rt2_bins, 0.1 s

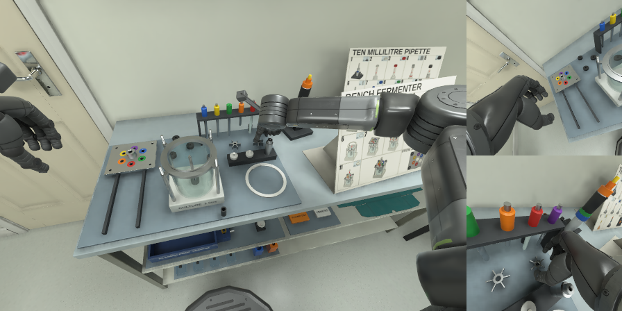R 602 -236 856, 19 17 -97, 69 -72 1, 27, tips 15 17 125, 15 76 126, 6 43 75, -10 40 66, -21 39 60. L 414 247 1057, 0 0 -100, -100 -9 0, 39, tips 15 -20 125, 21 -74 126, 4 -74 125, -12 -75 122, -27 -77 109. Base. Head -13 41. Camera 132 -18 1301, 65 -16 -74, -22 -98 3

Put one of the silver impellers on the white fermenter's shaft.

0 128 128 124 128 128 128 185 128 130 128 128 127 128 128 128 128 128 128 128 128 128 128 128 128 128 128 128 128 149 128 128 128 128 128 128 128 128 128 128 128 128 128 128 128 128 128 128 128 128
